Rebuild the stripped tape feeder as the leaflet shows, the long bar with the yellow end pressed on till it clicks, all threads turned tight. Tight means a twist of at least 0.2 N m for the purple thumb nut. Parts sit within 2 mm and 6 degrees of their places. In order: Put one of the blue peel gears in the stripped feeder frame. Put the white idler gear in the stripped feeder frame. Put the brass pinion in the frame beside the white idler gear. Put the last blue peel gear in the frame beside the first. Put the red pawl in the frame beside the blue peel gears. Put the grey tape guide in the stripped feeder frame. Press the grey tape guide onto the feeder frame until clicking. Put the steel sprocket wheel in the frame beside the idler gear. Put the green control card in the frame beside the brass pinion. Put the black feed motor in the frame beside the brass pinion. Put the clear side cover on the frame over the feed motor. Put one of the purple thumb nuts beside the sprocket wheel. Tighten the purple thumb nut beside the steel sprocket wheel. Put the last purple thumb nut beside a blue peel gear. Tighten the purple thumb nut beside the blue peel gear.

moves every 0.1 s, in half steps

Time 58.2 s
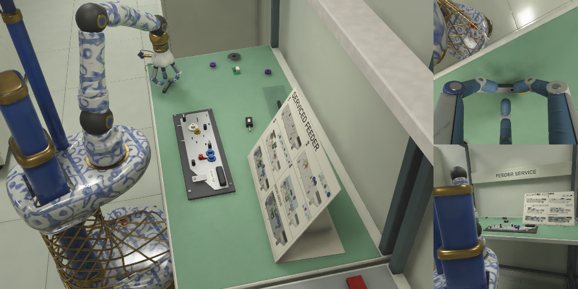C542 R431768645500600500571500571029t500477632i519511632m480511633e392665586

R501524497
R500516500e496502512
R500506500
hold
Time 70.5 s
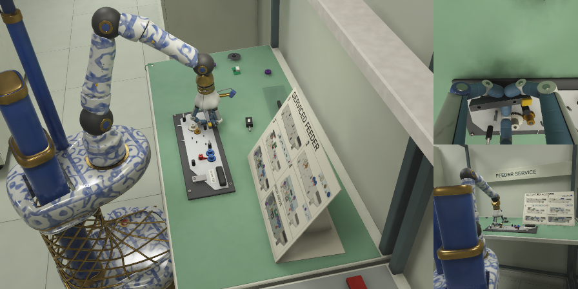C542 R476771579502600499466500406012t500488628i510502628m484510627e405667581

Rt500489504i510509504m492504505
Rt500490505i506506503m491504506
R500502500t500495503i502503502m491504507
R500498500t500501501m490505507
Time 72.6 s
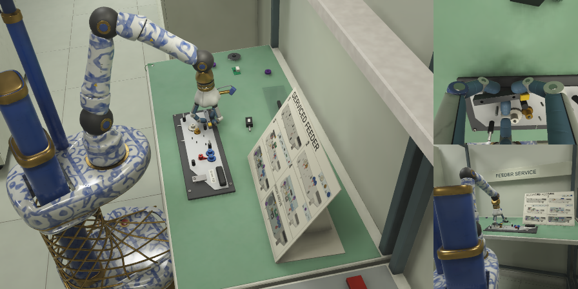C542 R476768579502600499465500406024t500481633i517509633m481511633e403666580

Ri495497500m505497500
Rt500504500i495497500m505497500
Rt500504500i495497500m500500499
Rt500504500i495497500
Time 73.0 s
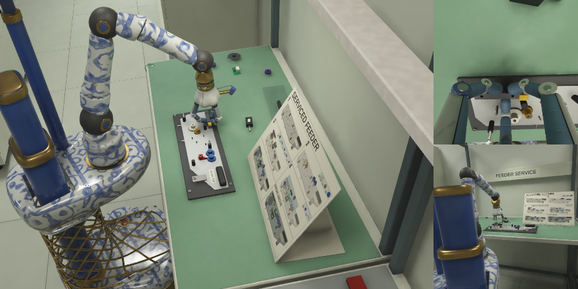C542 R476768579503600499465500406014t500486633i511506634m483510634e403666579

Rt500504500i494497499
Rt500505500i494497499m501500499
Rt500505500
Rt500500499i498499498m503499498
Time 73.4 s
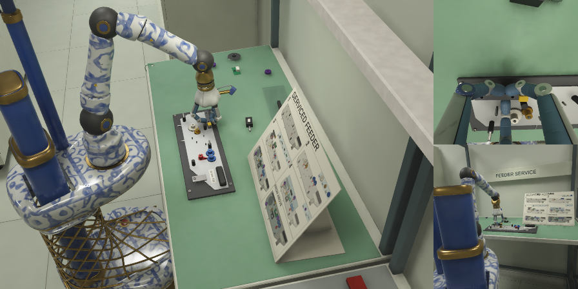C542 R476768579503600499465500406009t500491633i507503634m482510633e403666579

Rt500501498i495498496m506497497
Rt500500498i497499496m505497497
R500502500t500502499i496499498m505497498
R500506500t500501500i497500499m504498499
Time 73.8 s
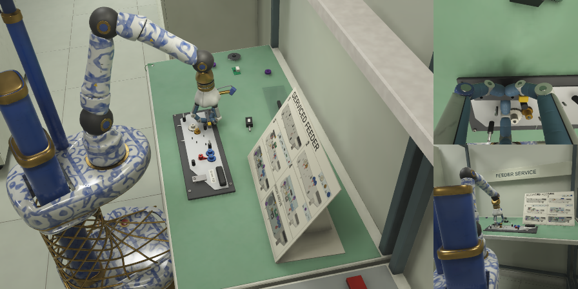C542 R476768579502600499465500406008t500490632i507503633m482510633e403666580

R500506500m503499499
R500506500i498500499
R500510500
R500510500
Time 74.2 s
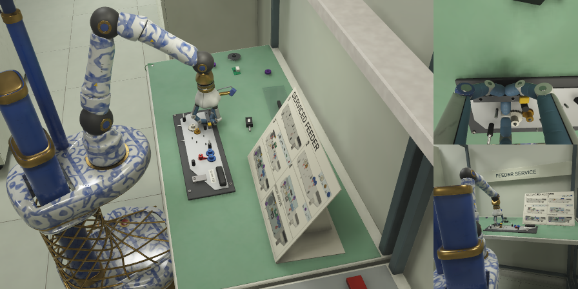C542 R476769579502600499465500406008t500491632i507503633m483510633e404666580

R500508500
R500508500
R500510500m502498500
R500510500i498501500
hold
Ri498501500
hold
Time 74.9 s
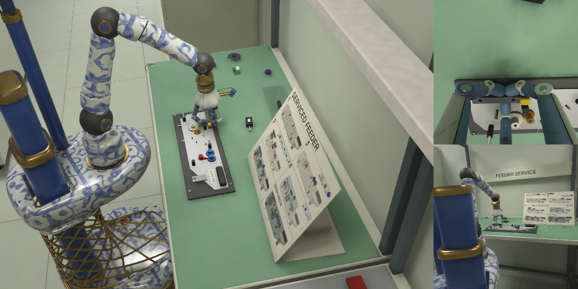C542 R476770579502600499465500406008t500491632i507503632m483510631e404667580

hold
R500512500
R500514500
R500516500t500501500i497501500
Ri496499499m504498500
R500516500t500502499i495498498m505497499
Rt500503499i494498497m506496499
Ri493497496m507496498
Rt500504498i492497496m508495498
R498516501m508495497
Ri492496495
R500518500t500504498m509495497
R500520500i491496495
Rt500505497i490496494m511494496
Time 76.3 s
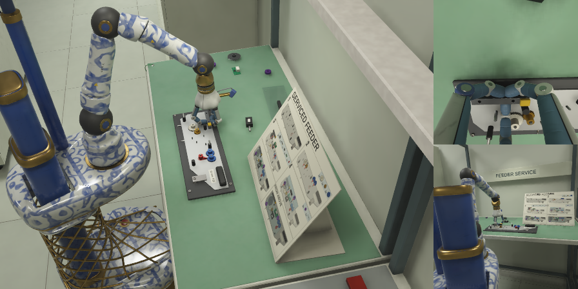C542 R476771579503600499465500406006t500492630i506502630m484509629e405667581

Rt500507497i488495493m512493496
R499520503t500507496i488494492m513493495
Ri487494491
Ri487494492
hold
R500522500
hold
R500524500
hold
R499526503t500508496m513492494
Ri486493491m514492494
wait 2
R498512501
R500500500t500506497i489495493m511494496
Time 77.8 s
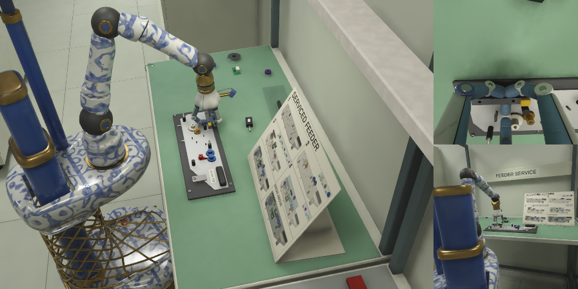C542 R476771579503600499465500406005t500492630i506502630m484509629e405667581

R500500500t500502498i496498497m504498498
Rt500500499i500501499m500500499
Rt500499499i501501499m499500499
Rt500498499i501501499m499500499
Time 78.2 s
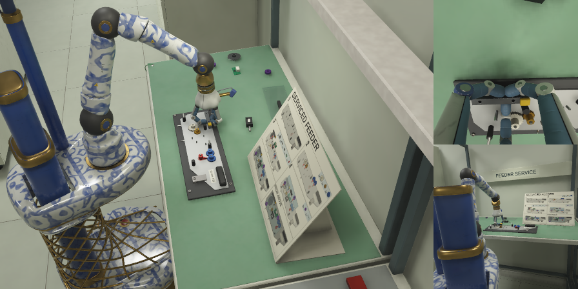C542 R476770579502600499465500406009t500491630i507502631m482510630e405667580

R498500501t500498499i502502499m499501499
Rt500492501i506504500m496502500
R500500500t500490502i511508501m494504502
Ri510507502m494503503
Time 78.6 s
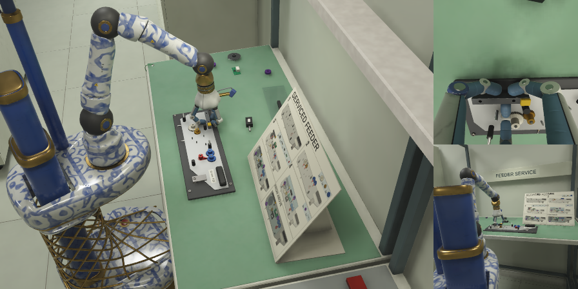C542 R476770579503600499465500406023t500482631i514507631m479513630e404667580

Rt500496502i506504502m497502503
Rm497501502
Rm497501503
Rm497502503
Rm496502503
Rm496502503
R500502500
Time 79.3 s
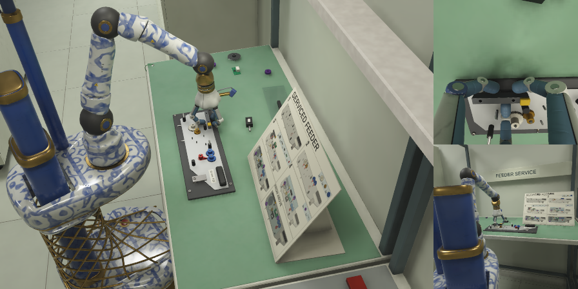C542 R476770579502600499465500406028t500480633i518510632m478513631e404667580

R500490500498500501500m495503504
R498480501499500503500
R498472504m499500501
R496470508m504498498
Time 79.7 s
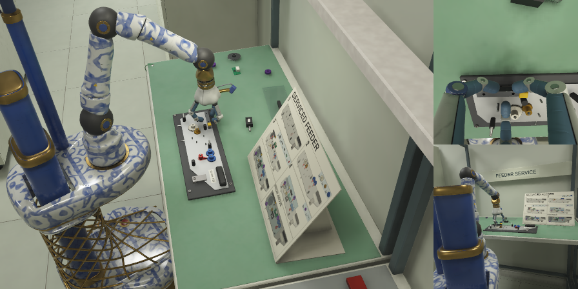C542 R476765580501600499465500406031t500480633i518510632m474515635e403666579

R487478514499500503500m506497498
R485486517m506497498
R491494511m505497499
Rm504497500
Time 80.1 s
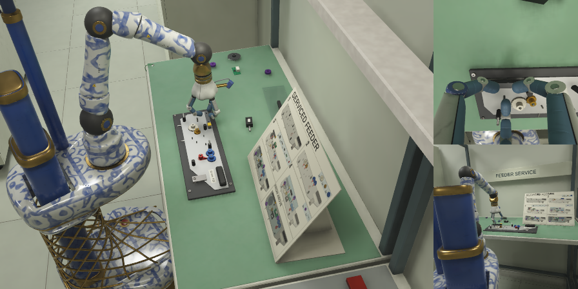C542 R473763582500600499465499406026t500480633i518510632m480512633e400665578

Rm503498500
Rt500502500i498499500
Rt500504500i496498500m505497500
Rt500504500i496498500
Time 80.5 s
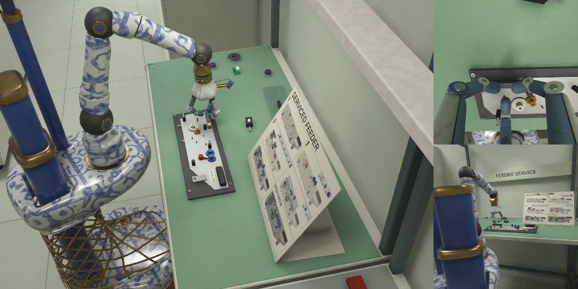C542 R474763582500600499465499406020t500482633i516509632m484509633e400665578

Rt500504500i496498500m505497500
Rt500504500i496498500m505497500
Rt500504500i496498500m505497500
Rt500504500i496498500m505497500
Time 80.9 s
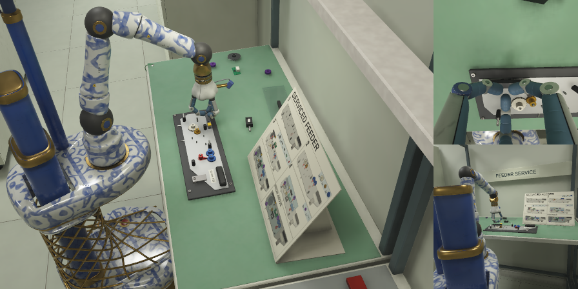C542 R474763582500600499465499406009t500487633i512507633m489506633e400665578

Rt500505500i496498500m505497500
Rt500505500i496498500m505497500
Rt500505500i496498500m505497500
Rt500505500i496498500
Ri495497500m503498499
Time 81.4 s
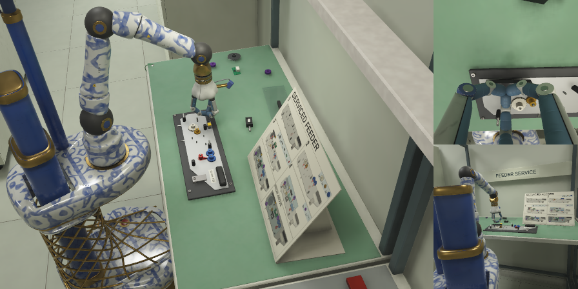C542 R474763582500600499465499406000t500493634i508504634m494504635e400665578

Rt500503497i496498497m505497496
Rt500504497i496497497m506496496
Ri496497496
hold
R500502500m505497496
R500506500
R500508500
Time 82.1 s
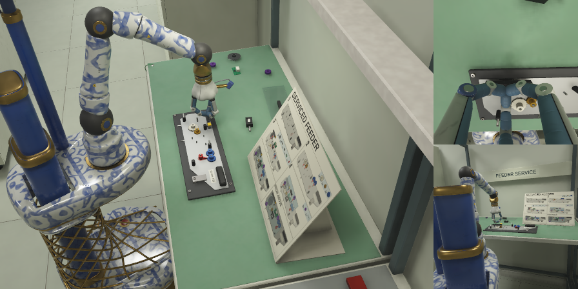C542 R474764582500600499465499406000t500493634i507504633m494504634e401665578

R500508500t500503497m505498496
R500508500
R500510500m504498496
R500510500t500503498i496498497
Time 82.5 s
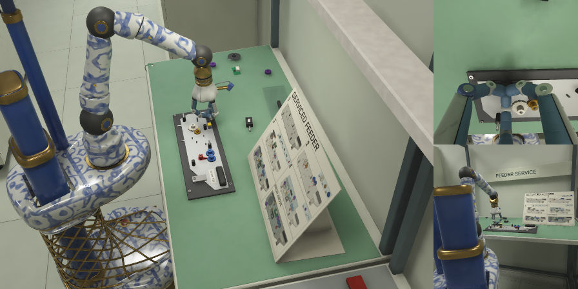C542 R474765582500600499465499406000t500493633i507504633m495504634e402665579

R500508500
R500508500
R500500500t500505497i494496496m506496495
R500498500t500510494i488493491m513493490
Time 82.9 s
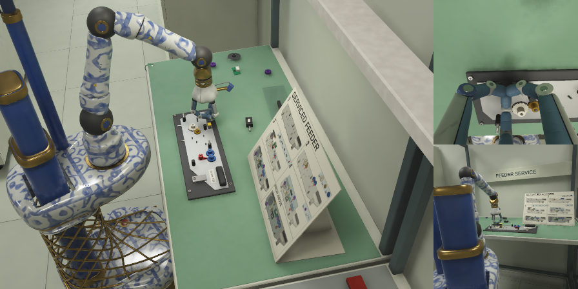C542 R473766583500600499465499406000t500493633i507504633m494504633e402666579

Rt500514489i482490484m518489483
Rt500514489m519489482
Rt500514490m518488483
hold
R500502500t500512491i484491486m516490485
R500504500t500507494i489493491m512493490
R500506500t500503497i495496496m506497495
R500510500t500500499i498498498m503499498
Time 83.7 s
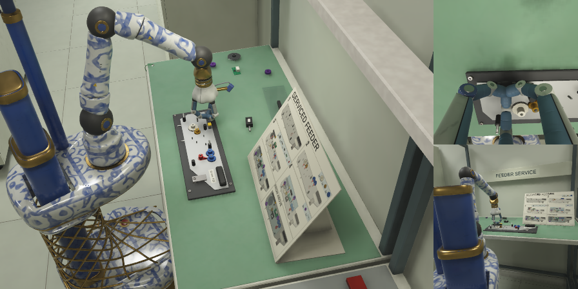C542 R474766582500600499465499406000t500494632i506503632m495504632e402666579

R500510500t500505496i493495494m508496493
R500510500t500510493i486492489m514492488
Rt500513491i483490486m518490485
Rt500513491
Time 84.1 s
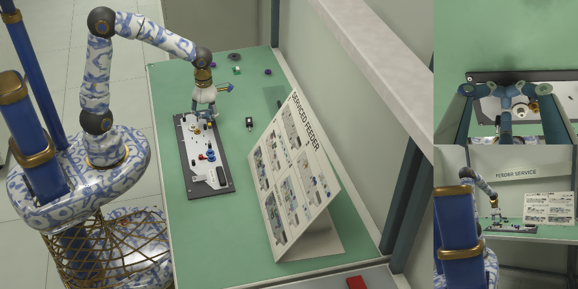C542 R474767582500600499465499406000t500494631i506503631m495504631e402666579

hold
R500510500t500513491m518489485
R500512500t500514491i483490486
R500516500
R500518500
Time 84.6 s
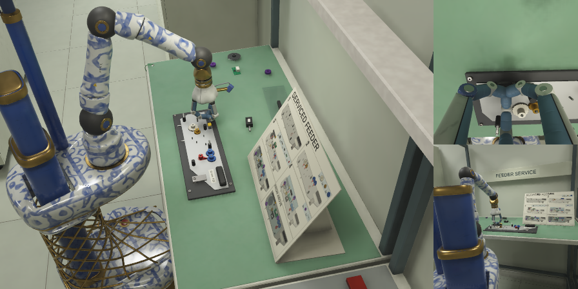C542 R473767583500600499465499406000t500495631i506503631m495504631e402666580

R500520500
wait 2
R500510500
R500502500t500513491i483490486
R500492500t500507494i489494491m511493490
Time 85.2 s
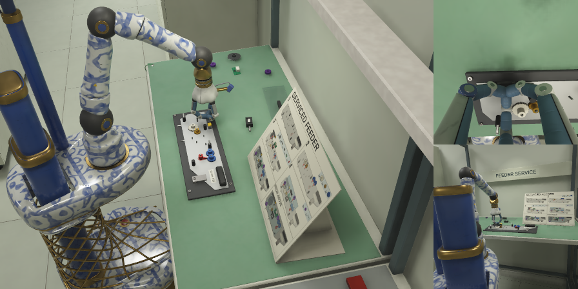C542 R473767583500600499465499406000t500495632i506503632m495504632e402666579

R500484500t500494498i502501497m498500497
R500486500t500486500i510506500m488506500
Rt500486501i511507501m488507501
hold
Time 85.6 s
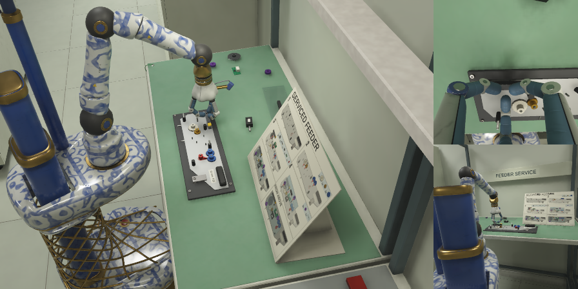C542 R474764583500600499465499406018t500481632i515508631m486508632e401665578

Rt500496501m495503501
R500498500
R500492500
R500484500
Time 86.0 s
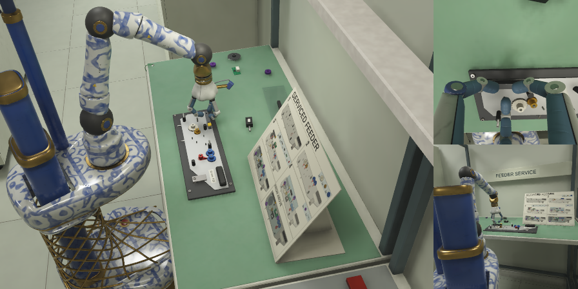C542 R473763583500600499465499406025t500479633i517510632m483510633e401665578

R500470500
R500462500
R499464498
R500472500
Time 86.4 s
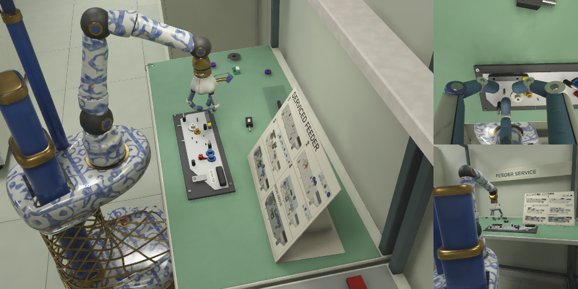C542 R473756582500600499465499406025t500479633i517510632m483510633e398664575

R502484499
R500494500
hold
hold
B501501500
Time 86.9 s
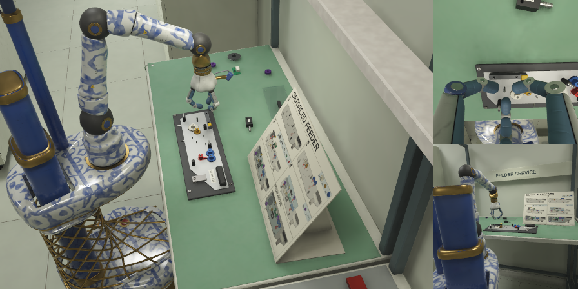C542 R473754583500600499465499406025t500479633i517510632m483510633e398664575

B505506500
B514515500
B524526500
B533535500
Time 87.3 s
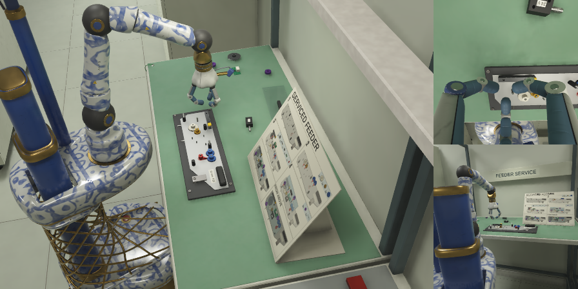C542 R475754591500600499465499406025t500479633i517510632m483510633e399664583

B538540500
B540542500
B538541500
B534537500
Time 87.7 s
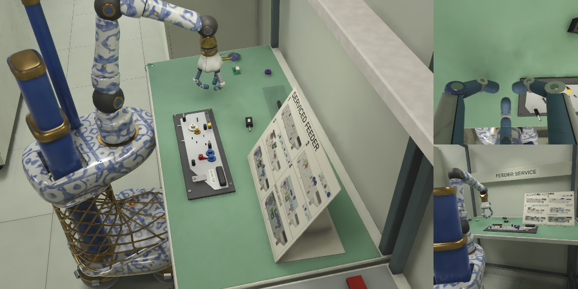C542 R479755615500600499465499406025t500479633i517510632m483510633e403664607

B528530500
B519520500
B509510500
hold
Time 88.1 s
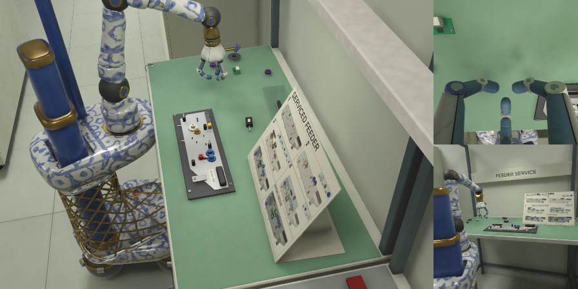C542 R481755628500600499465499406025t500479633i517510632m483510633e405664620

hold
hold
hold
R504500512
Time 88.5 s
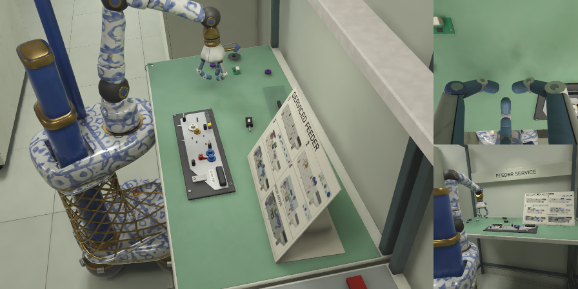C542 R481754628500600499465499406025t500479633i517510632m483510633e405664620

R508500526
R513500547
R517502564
R524502583
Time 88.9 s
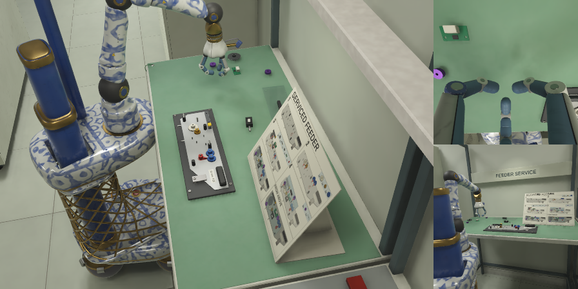C542 R483754635500600499465499406025t500479633i517510632m483510633e408665625

R528502597502498499500
R529502606
R529502609
R531504608502498499500
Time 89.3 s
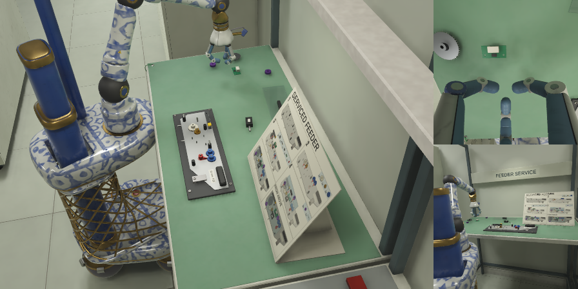C542 R490755659500600499465499406025t500479633i517510632m483510633e415671638

R531504608
R529506606
R528510600503498501500
R525516582
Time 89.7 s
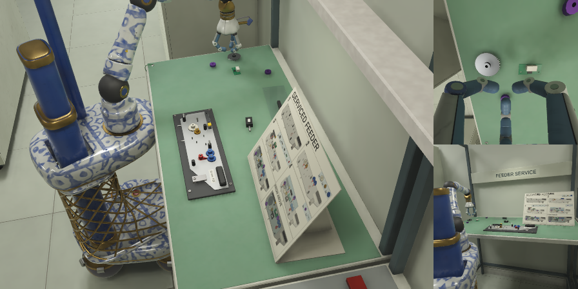C542 R496756679500600499466499406025t500479633i517510632m483510633e423682650

R519520562
R511522536
R506520515
R502512503
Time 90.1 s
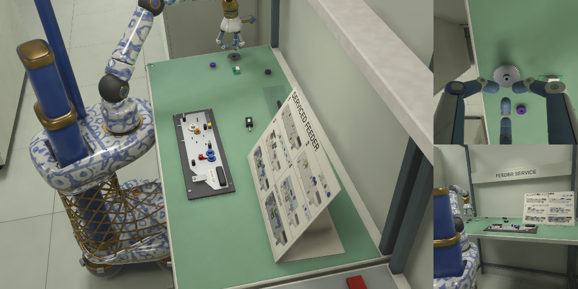C542 R500761691499600499467499406025t500479633i517510632m483510633e428688656

R500504500502500499500
hold
R502500499
hold
hold
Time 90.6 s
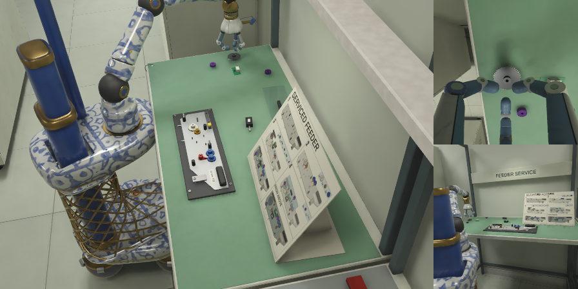C542 R500762691500600500467500406025t500479633i517510632m483510633e428688656

hold
R502512499
R505526497
R504532495
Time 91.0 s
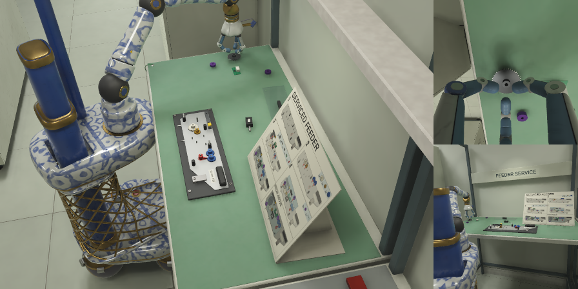C542 R500765691500600500467500406025t500479633i517510632m483510633e428689656

R502532496
R502526499
R502518499t500504500i498499500m502498500
R500508500t500506500i496498500m504497500
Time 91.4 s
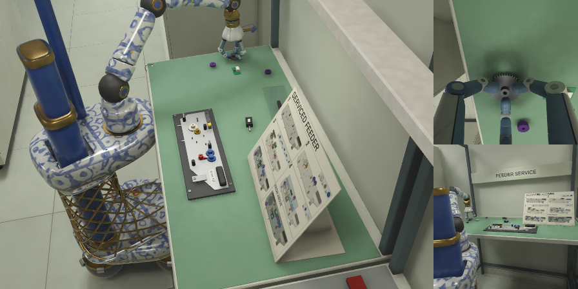C542 R501771690500600500467500406022t500481633i517510632m483510633e429690657

hold
R500500500t500504500i496498500m504498500
R500500500t500500499i499499499m502499499
Rt500504497i494496496m507496495
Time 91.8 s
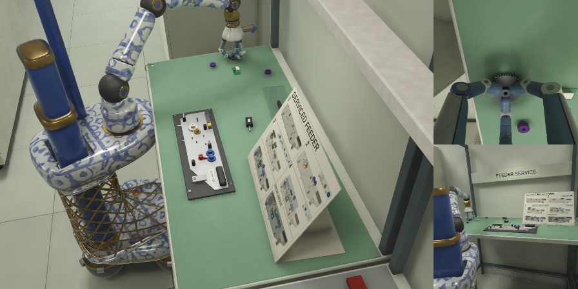C542 R501771691500600500467500406014t500485632i513508632m487507632e429690657

Rt500508494i489494492m511493491
R500498500t500505497i494496496m507496495
R500490500t500505497i493496496m507496496
R499478498t500506496i492495494m509495494
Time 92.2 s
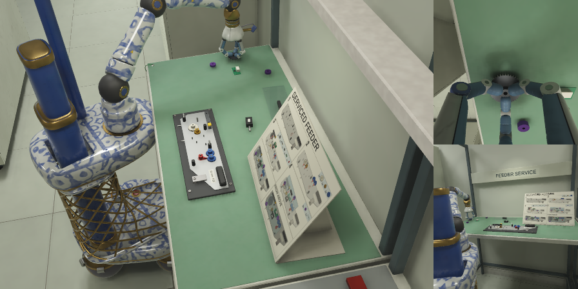C542 R501770691500600500467500406011t500486631i512507631m489506631e429690657

R495464486t500507496i491495494
R490456468i491495493m509495493
R480456439t500508495i489494492m511494492
R471464413500498500500t500509494i488493490m512493490
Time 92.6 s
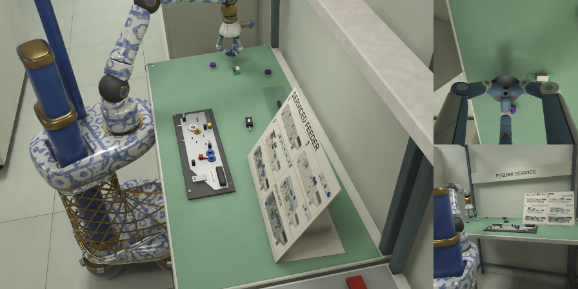C542 R498762684500600500467500406010t500486631i511507631m489506631e425683652

R466474395500496500500t500510493i486492489m514492489
R463482387498496501500
R463488382498496501500
R463490382498494501500
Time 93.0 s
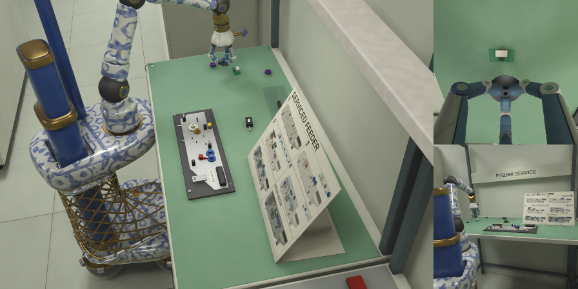C542 R489758657501600501470501404010t500487631i511507631m489506631e415671638

R464492384498494501500
R464492384498496501500
R463492382498496501500
R463492382498496501500
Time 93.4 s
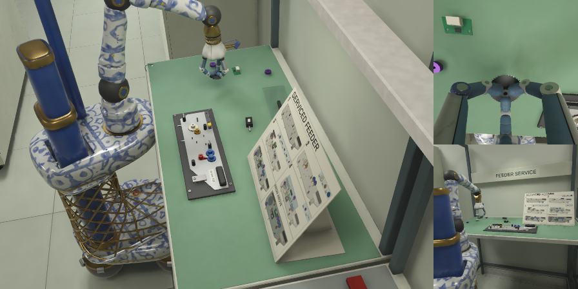C542 R481756632501600501474501403010t500487631i511507631m489506631e407665622

R463492382498496501500
R463492382498496501500
R463494382498496501500
R464494384497496502500
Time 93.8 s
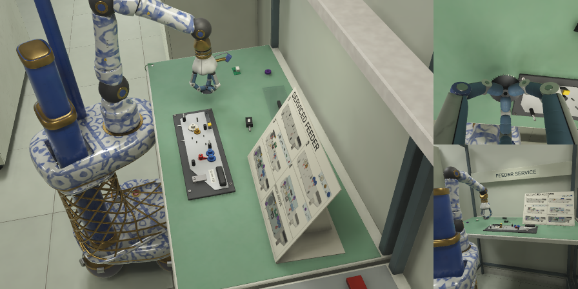C542 R473755607501600501477501403010t500487631i511507631m489506631e398662609

R464496384497496502500
R464502389497496499500
R469512405497496499500
R476518427
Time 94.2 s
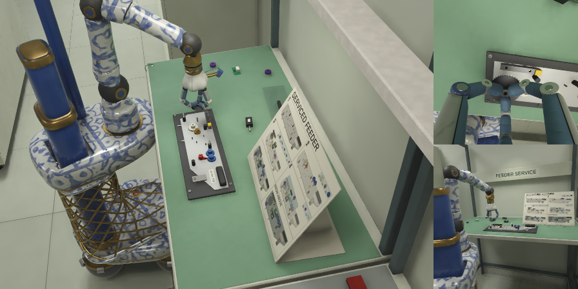C542 R466756587501600501480501402010t500487631i511507631m489506631e392662602

R488524455
R496522481
R499514496
hold
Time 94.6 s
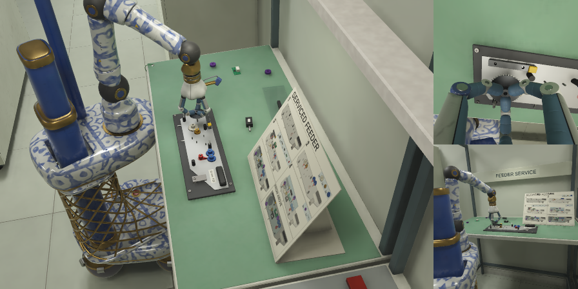C542 R465760581500600500480500402010t500487631i511507631m489506631e395662604

R500500500
R500500500
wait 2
R500500500
R500504500i487491489
R499508503499500498500
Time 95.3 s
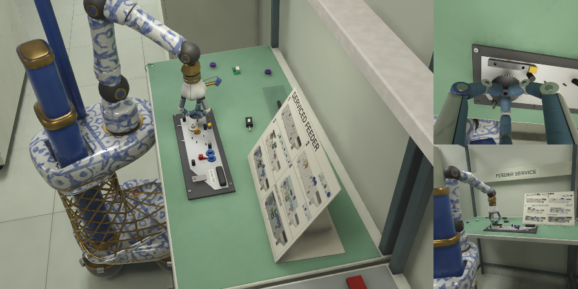C542 R465761581500600500480500402010t500486631i511507631m489506631e395662604

R499510503
R498508501
R498506501
R500506500
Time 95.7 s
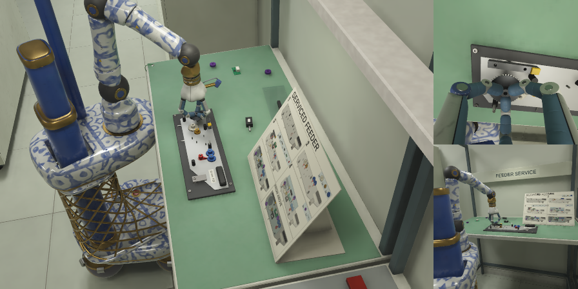C542 R464763582501600499480499402010t500486631i511507631m489506631e395662604

R500508500
R500508500
R500508500
R500508500
